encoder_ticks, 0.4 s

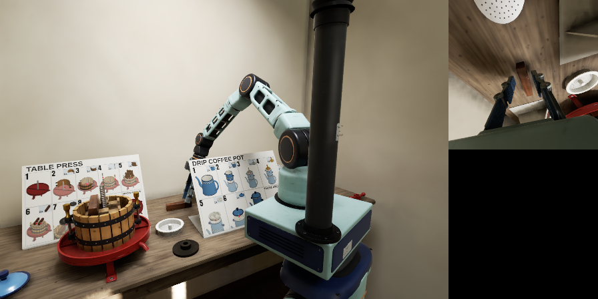R joints 28 56 28 86 -5 38 -78, 620 -5 54, 12 32 -94, -93 36 0, 44. Torso joints 389. Base. Camera -274 579 481, 72 -67 -19, -68 -73 -1
2365,2684,2361,3029,1996,2479,1163,44,389,0,0,2048

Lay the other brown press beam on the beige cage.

2353,2708,2355,3024,1991,2457,1167,44,389,0,0,2048
